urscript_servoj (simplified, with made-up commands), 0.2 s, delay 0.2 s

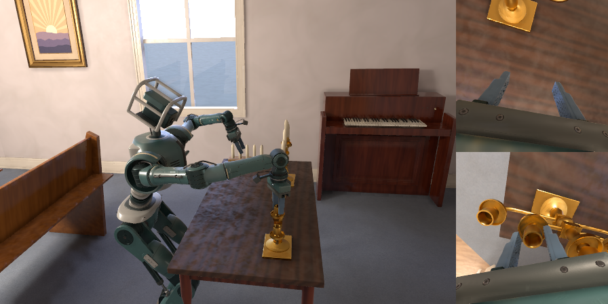R joints 103 28 -93 44 -84 100 168, 615 -291 242, 0 0 -100, -47 88 0, 39. L joints 73 95 -53 128 -90 84 34, 378 389 236, 41 -1 -91, 0 -100 1, 73. Torso joints 297. Base. Camera 661 -1538 930, -18 92 -34, 98 18 -3
right: servoj([1.7988, 0.4862, -1.6293, 0.7714, -1.4647, 1.7460, 2.9381])
right: rq_move(164)
left: servoj([1.2665, 1.6595, -0.9281, 2.2277, -1.5710, 1.4624, 0.5870])
left: rq_move(85)
set_torso([0.297])
set_base([0.000, 0.000, 0.0000])

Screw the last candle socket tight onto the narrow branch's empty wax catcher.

right: servoj([1.8041, 0.4886, -1.6407, 0.7782, -1.4540, 1.7428, 2.8175])
set_base([0.000, 0.000, 0.0004])
